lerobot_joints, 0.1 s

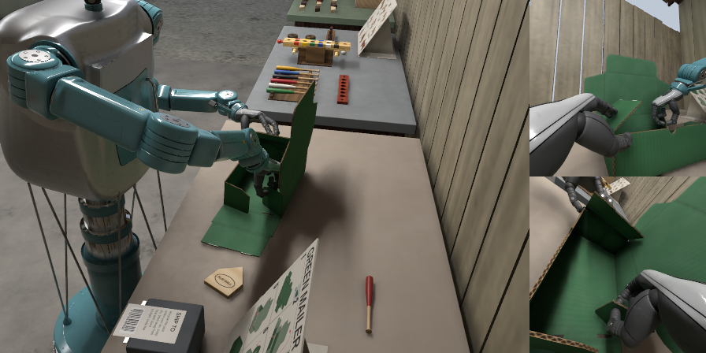R joints 86 16 -111 90 50 -35 43, 483 36 44, 2 -1 -100, 59 81 0, 0, tips 18 37 107, 19 50 109, 6 45 61. L joints -15 21 18 105 109 -53 -43, 393 256 83, 28 -81 -52, -87 2 -50, 56, tips 23 -37 122, 21 -106 124, 4 -110 124. Torso joints 306. Base. Camera 685 -1021 777, -17 83 -53, 98 22 3
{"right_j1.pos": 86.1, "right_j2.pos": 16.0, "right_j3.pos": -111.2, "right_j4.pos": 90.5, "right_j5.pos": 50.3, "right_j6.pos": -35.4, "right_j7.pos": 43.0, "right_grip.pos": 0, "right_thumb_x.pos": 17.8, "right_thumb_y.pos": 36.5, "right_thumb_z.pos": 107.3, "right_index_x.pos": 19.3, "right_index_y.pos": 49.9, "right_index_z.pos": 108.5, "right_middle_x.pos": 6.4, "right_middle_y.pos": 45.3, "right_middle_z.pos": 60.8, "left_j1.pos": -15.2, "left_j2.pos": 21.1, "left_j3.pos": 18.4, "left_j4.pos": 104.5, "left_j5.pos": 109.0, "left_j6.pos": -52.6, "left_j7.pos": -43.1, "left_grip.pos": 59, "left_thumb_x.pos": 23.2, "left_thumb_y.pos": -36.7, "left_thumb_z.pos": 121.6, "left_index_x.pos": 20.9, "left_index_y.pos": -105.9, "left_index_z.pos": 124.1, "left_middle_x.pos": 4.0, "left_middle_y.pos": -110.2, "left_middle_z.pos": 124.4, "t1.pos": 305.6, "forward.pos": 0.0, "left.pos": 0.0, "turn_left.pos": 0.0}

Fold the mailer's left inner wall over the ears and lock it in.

{"right_j1.pos": 85.8, "right_j2.pos": 15.9, "right_j3.pos": -111.4, "right_j4.pos": 90.1, "right_j5.pos": 50.5, "right_j6.pos": -34.9, "right_j7.pos": 42.8, "right_grip.pos": 0, "right_thumb_x.pos": 20.5, "right_thumb_y.pos": 54.9, "right_thumb_z.pos": 98.5, "right_index_x.pos": 25.2, "right_index_y.pos": 29.0, "right_index_z.pos": 85.6, "right_middle_x.pos": 6.3, "right_middle_y.pos": 45.0, "right_middle_z.pos": 62.3, "left_j1.pos": -15.1, "left_j2.pos": 21.3, "left_j3.pos": 18.3, "left_j4.pos": 104.5, "left_j5.pos": 108.9, "left_j6.pos": -52.6, "left_j7.pos": -42.8, "left_grip.pos": 63, "left_thumb_x.pos": 20.2, "left_thumb_y.pos": -18.7, "left_thumb_z.pos": 124.7, "left_index_x.pos": 20.7, "left_index_y.pos": -105.9, "left_index_z.pos": 124.1, "left_middle_x.pos": 4.0, "left_middle_y.pos": -106.0, "left_middle_z.pos": 125.5, "t1.pos": 305.4, "forward.pos": 0.0, "left.pos": 0.0, "turn_left.pos": 0.0}
